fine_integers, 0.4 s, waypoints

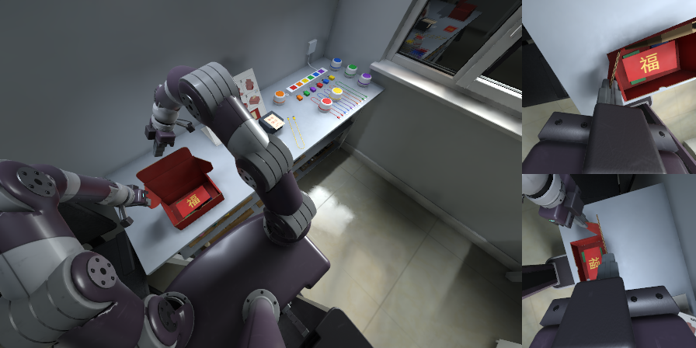R 546 0 343, 11 53 -84, 99 -8 8, 0. L 490 148 194, 19 -12 -97, -51 -86 0, 2. Base. Camera -4 -42 876, 39 -32 -86, -63 -78 0
54569,-49,34311,-19841,-18804,-6607,0,49006,14807,19434,29522,-8104,3348,202,0,0,0

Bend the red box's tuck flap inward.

56916,8044,31804,-19142,-19083,-6569,2,49014,14883,19485,29505,-8087,3392,72,-1,-18,0
